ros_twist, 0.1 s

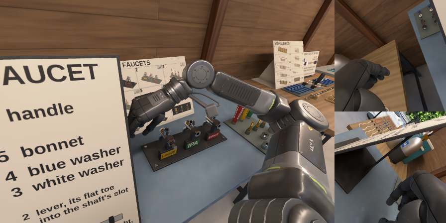R 378 -238 152, 29 17 -94, 15 96 22, 12, tips 15 27 125, 15 66 126, 7 43 74, -10 40 66, -22 39 59. L 340 269 237, 0 0 -100, -100 0 0, 96, tips 15 12 123, 21 -106 124, 4 -106 125, -13 -107 122, -28 -104 102. Base. Head -45 29. Camera 128 -64 441, 55 -61 -57, -69 -71 10

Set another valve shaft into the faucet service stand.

right_twist: {linear: {x: 0.193, y: 0.133, z: -0.038}, angular: {x: -0.06, y: -0.06, z: 0.13}}
right_gripper: {position: 0.013}
right_thumb: {thumb_x: 0.000, thumb_y: 0.000, thumb_z: 0.000}
right_index: {index_x: 0.000, index_y: 0.000, index_z: 0.000}
right_middle: {middle_x: 0.000, middle_y: 0.000, middle_z: 0.000}
right_ring: {ring_x: 0.000, ring_y: 0.000, ring_z: 0.000}
right_little: {little_x: 0.000, little_y: 0.000, little_z: 0.000}
left_twist: {linear: {x: 0.000, y: 0.000, z: 0.000}, angular: {x: 0.00, y: 0.00, z: 0.00}}
left_gripper: {position: 0.096}
left_thumb: {thumb_x: 0.000, thumb_y: 0.000, thumb_z: 0.000}
left_index: {index_x: 0.000, index_y: 0.000, index_z: 0.000}
left_middle: {middle_x: 0.000, middle_y: 0.000, middle_z: 0.000}
left_ring: {ring_x: 0.000, ring_y: 0.000, ring_z: 0.000}
left_little: {little_x: 0.000, little_y: 0.000, little_z: 0.000}
cmd_vel: {linear: {x: 0.000, y: 0.000}, angular: {z: 0.00}}
head: {pan: 0.00, tilt: 0.00}
